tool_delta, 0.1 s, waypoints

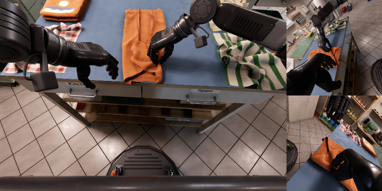R 63 412 373, -1 100 0, -100 -1 3, 2, tips 16 41 123, 21 57 125, 4 59 125, -12 55 122, -28 56 109. L -118 330 227, 0 100 0, -82 0 -58, 50, tips 15 -14 124, 22 -80 125, 4 -79 126, -13 -79 122, -28 -81 110. Base. Head 0 56. Camera 1297, 0 88 47, 100 0 0

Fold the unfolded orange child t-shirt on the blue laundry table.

R503486496490500500498t500503499i500497499m500499500r500501500l500501500 L501500500500500500499t500499500i500500500m500501500r500500500l500501500 B501500500 E504495
